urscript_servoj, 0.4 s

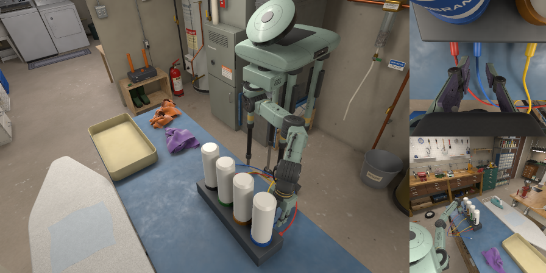R joints -77 98 78 48 -90 -100 32, 653 532 63, 7 1 -100, -7 -100 -1, 29. Torso joints 602. Base. Camera 1132 824 922, -42 -65 -64, -79 61 -9
servoj([-1.3363, 1.7168, 1.3650, 0.8427, -1.5723, -1.7529, 0.5500])
rq_move(193)
set_torso([0.602])
set_base([0.000, 0.000, 0.0000])

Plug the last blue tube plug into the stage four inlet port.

servoj([-1.6282, 1.7404, 1.2892, 1.4054, -1.5689, -1.6868, 0.3760])
rq_move(148)
